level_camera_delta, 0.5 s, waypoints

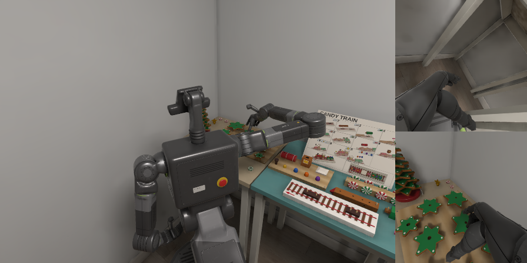R 291 705 1271, -41 91 6, 14 0 99, 72, tips 15 -12 123, 16 105 124, 6 44 74, -10 40 66, -22 39 60. L -80 1177 914, 96 23 15, 22 -33 -92, 96, tips 15 12 123, 21 -106 124, 4 -106 125, -13 -107 122, -28 -104 102. Base. Camera 1670, -3 49 87, 100 6 0

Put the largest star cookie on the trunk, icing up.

R665547508500567499499t500500501i500501500m500499499r500501499l500500500 L500500500500500500500 B500500500
